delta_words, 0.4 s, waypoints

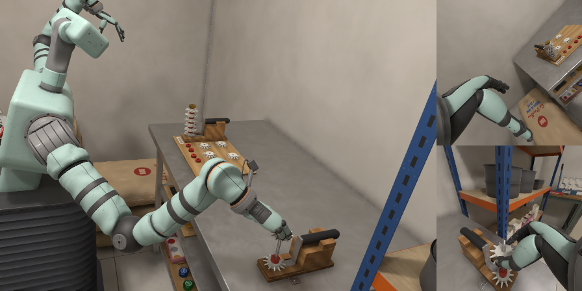R 204 489 602, 53 76 38, 59 0 -81, 17, tips 14 18 105, 12 59 106, 6 37 56. L -444 245 1482, 0 100 0, -92 0 -38, 81, tips 13 10 103, 18 -89 104, 3 -89 105. Base. Camera 619, 5 43 90, 99 -11 0

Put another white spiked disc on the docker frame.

R down 59 ccw 1 close 15t500505499i501495499m500500500 L away 1 tipaway 0 B500500500
